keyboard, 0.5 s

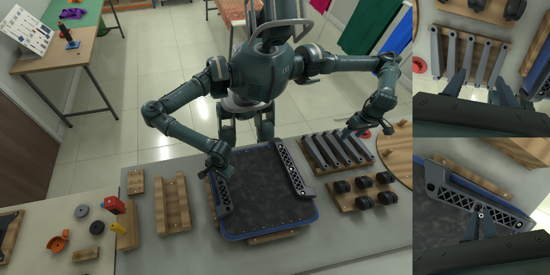R 30 808 362, 0 100 0, -78 0 63, 10. L 618 747 523, 0 100 0, -98 0 -19, 60. Base. Camera 968, -2 82 58, 100 3 0

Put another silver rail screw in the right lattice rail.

R> d9 f20 s1 x3
